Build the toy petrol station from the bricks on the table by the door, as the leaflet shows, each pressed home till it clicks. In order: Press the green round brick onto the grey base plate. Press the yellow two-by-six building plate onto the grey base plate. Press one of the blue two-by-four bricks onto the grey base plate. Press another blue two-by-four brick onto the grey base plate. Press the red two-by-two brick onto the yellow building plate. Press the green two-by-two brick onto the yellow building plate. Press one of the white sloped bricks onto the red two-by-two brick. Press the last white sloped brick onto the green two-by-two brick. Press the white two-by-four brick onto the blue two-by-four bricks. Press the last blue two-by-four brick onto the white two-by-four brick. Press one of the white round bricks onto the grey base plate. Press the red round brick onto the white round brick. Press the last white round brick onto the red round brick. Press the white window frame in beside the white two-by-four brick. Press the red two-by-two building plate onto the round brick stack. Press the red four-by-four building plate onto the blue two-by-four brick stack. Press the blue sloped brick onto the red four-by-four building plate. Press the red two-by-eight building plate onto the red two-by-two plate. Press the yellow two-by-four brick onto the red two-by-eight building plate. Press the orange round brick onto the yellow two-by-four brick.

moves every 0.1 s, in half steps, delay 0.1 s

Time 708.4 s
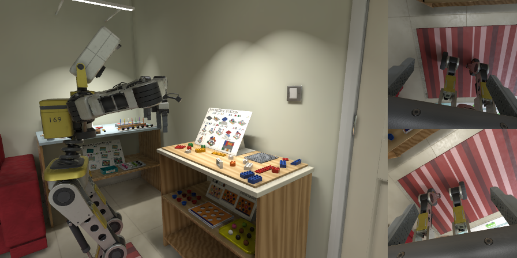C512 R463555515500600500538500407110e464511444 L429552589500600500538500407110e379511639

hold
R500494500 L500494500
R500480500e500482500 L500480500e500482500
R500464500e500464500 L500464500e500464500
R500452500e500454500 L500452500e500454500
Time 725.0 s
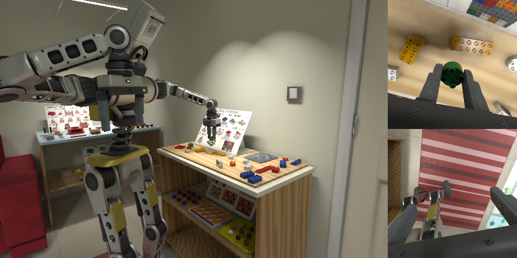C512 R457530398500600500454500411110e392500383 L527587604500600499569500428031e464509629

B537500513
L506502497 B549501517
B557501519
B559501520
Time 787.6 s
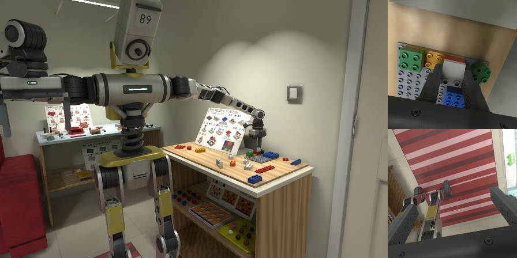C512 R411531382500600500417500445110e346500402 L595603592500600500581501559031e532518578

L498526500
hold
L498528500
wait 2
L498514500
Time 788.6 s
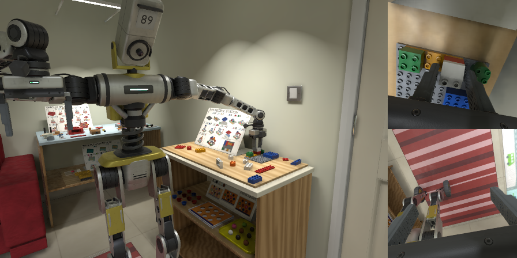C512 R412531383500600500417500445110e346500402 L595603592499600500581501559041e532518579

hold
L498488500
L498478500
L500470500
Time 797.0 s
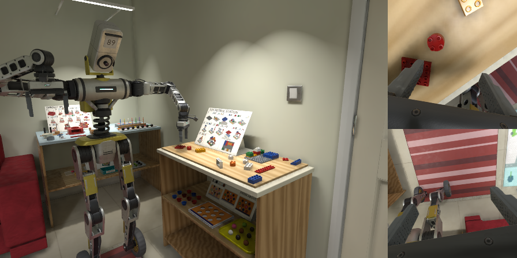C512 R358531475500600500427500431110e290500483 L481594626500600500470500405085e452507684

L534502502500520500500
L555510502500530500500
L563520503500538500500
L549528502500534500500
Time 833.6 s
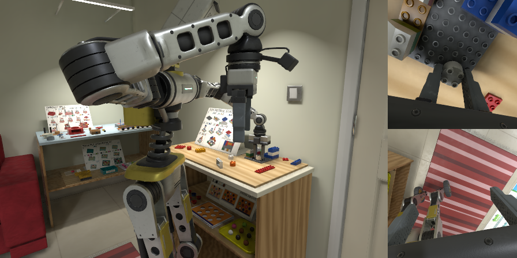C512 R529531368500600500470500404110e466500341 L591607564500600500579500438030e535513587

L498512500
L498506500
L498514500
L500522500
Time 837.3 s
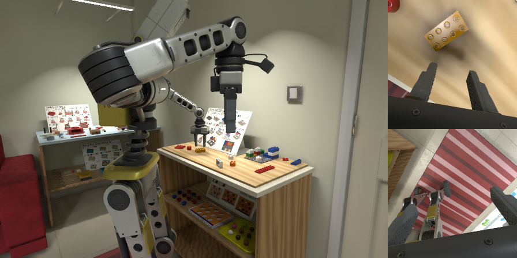C512 R526531388500600500492500400110e470500348 L509600604500600500591500459046e449506605

L500500500
hold
hold
hold
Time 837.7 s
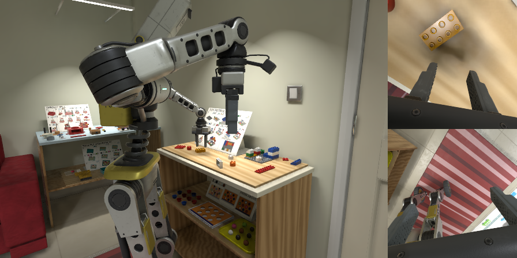C512 R526531388500600500492500400110e470500348 L510600604500600500591500459046e450506605

L490492513
L476484531
L458486555
L447494575500498500500
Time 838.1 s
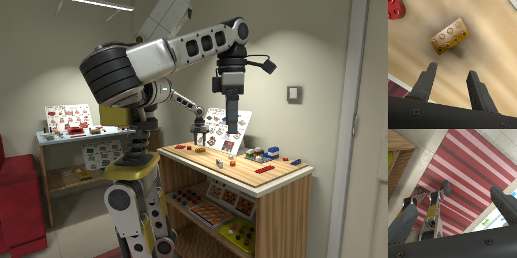C512 R526531388500600500492500400110e470500348 L505598610500600500591500459046e445504604

L436500590
L433506593e467504490
L441518578
L457526558
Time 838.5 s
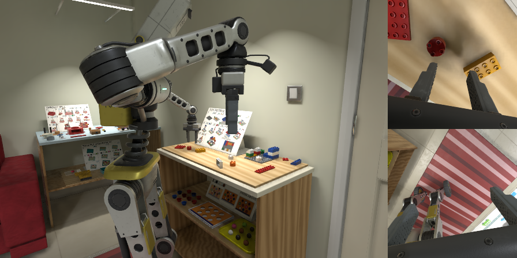C512 R526531388500600500492500400110e470500348 L492599629500600499592500460046e438505602

L478526531
L493520511
L498512502
hold
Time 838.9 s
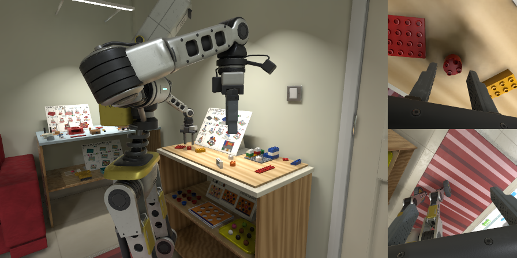C512 R526531388500600500492500400110e470500348 L489604633500600500592500460046e440506602

hold
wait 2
L502500500500498500500
hold
L502500498
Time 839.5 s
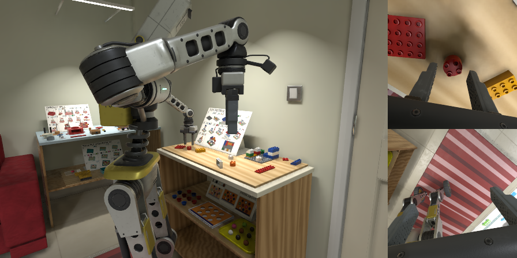C512 R526531388500600500492500400110e470500348 L489604633500600500592500461046e440506603

hold
hold
hold
L500510502
L500518502
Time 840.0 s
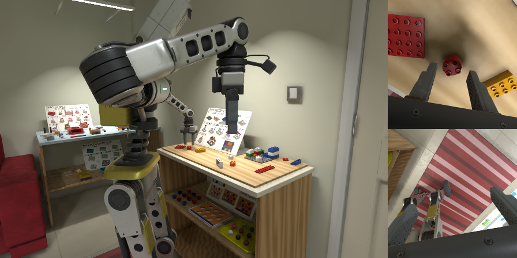C512 R526531388500600500492500400110e470500348 L489604633500600500592500461046e440506603

L500528502
L500532500
L500524500
L500512500500500500460
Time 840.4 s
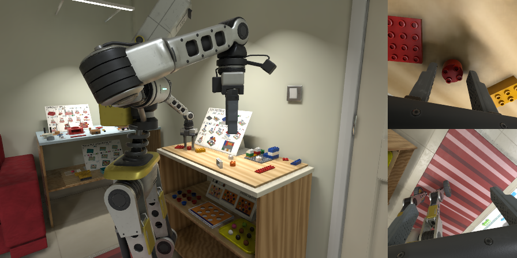C512 R526531388500600500492500400110e470500348 L489609633500600500592500461046e443507604

L500504500500500500460
L500502500500500500469
hold
L500498500
L504480498500498500500
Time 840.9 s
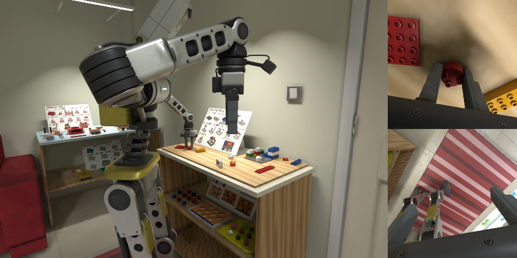C512 R526531388500600500492500400110e470500348 L489611633500600500592500461031e444508604

L511460493500496500500
L534446478500492500500
L560444461500490500500e500494500
L584454446500488500500e523500505
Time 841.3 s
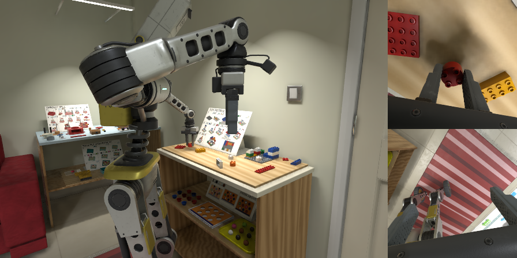C512 R526531388500600500492500400110e470500348 L494602630500600500594500465031e442505603

L597466436500486500500e544504511
L603478431500486500500e562508513
L605486431500486500500e574512511
L605492431500486500500
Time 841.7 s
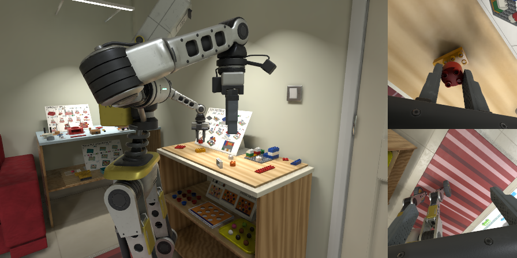C512 R526531388500600500492500400110e470500348 L515595616500600500597500474031e454507606

L605494431500486500500
L605496431500484500500
L605498431500484498500
L605498431500486498500
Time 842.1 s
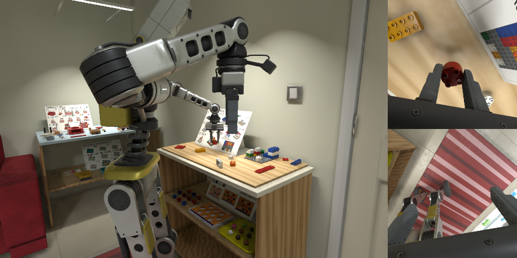C512 R526531388500600500492500400110e470501348 L537594601500600500599500485031e474510605

L605498431500486500500
L605500431500486500500e605506465
L605500431500486498500
L607498431500486498500
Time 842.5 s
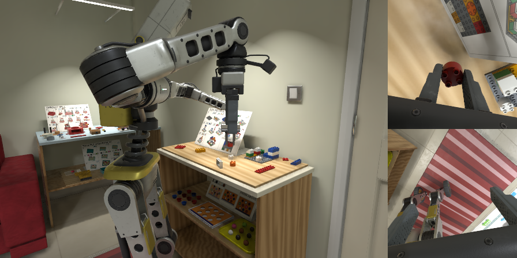C512 R526531388500600500492500400110e470501348 L559594586500600500600500495031e497512597

L605500431500486500500
L605504431500486500500
L599510434500486498500
L578524446500488498500
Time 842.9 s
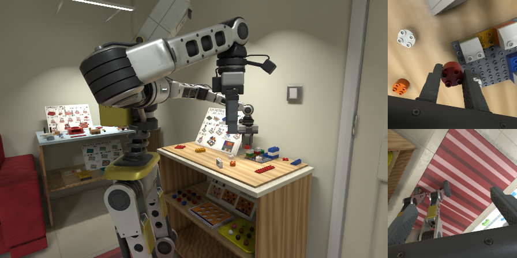C512 R526531388500600500492500400110e470501348 L581595571499600499600501506031e517516581

L552536466502492498500
L528534485
L510524497
L500512502500500500500
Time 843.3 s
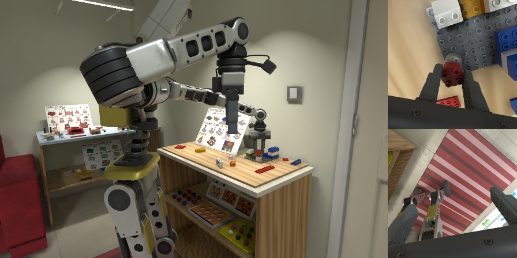C512 R526531388500600500492500400110e470501348 L591601564500600500599500511031e524521571

hold
hold
hold
L500506502
L500512502500498500500e503500494
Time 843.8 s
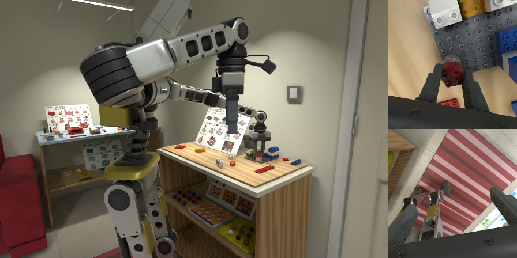C512 R526531388500600500492500400110e470501348 L591602564500600500599500511031e524522571

L498512500
L500506500
L500512500
L500522500
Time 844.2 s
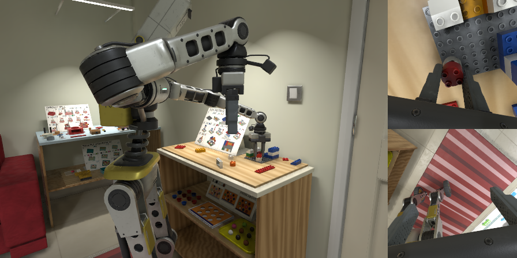C512 R526531388500600500492500400110e470500348 L591604565500600500599500512031e524522570

L500522500
hold
hold
L500508500
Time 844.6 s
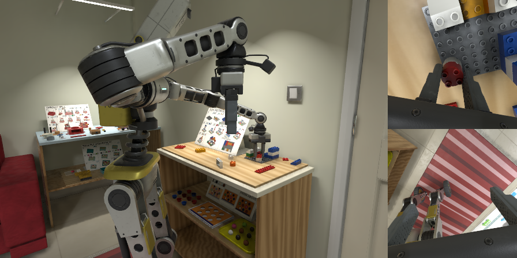C512 R525531388500600500492500400110e470500348 L591604565500600500599500512031e524523569

L500502500500500500510
L500500500
hold
hold
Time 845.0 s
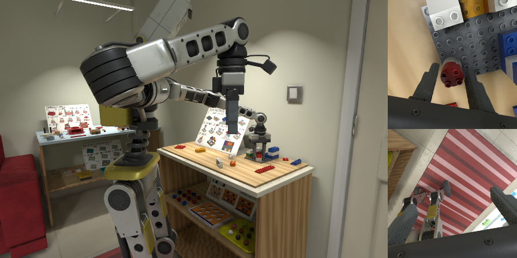C512 R526531388500600500492500400110e470500348 L591604564500600500599500512041e524523570

L500496500
L500478500
L494458503
L467452512500504500500
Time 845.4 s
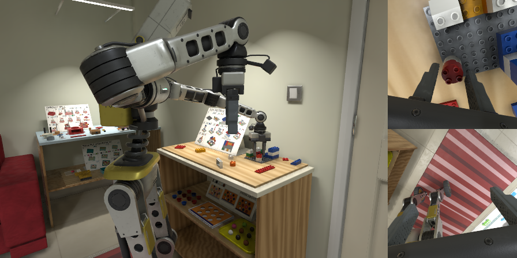C512 R526531388500600500492500400110e470500348 L591600565500600500599500512041e523520572

L434458524500506500500
L406476537500508500500e420466590
L388492542500508502506e411472583
L380504543498508502500e404482574
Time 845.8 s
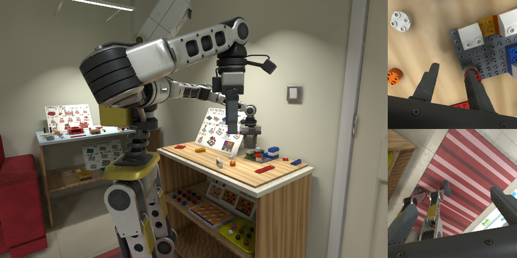C512 R526531388500600500492500400110e470500348 L573594572500600501600500507047e508513590

L386514540498508500500
L413532531500506500500
L446546519500504502500
L475542509500504502500
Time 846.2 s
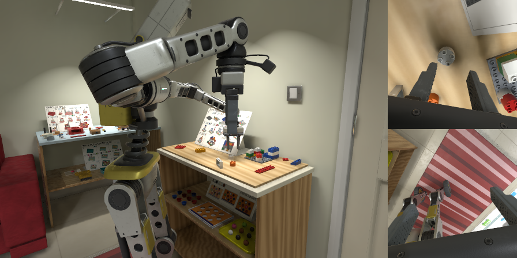C512 R526531388500600500492500400110e470500348 L554600578501600500600499502047e493512599

L490530503
L498514500
hold
hold
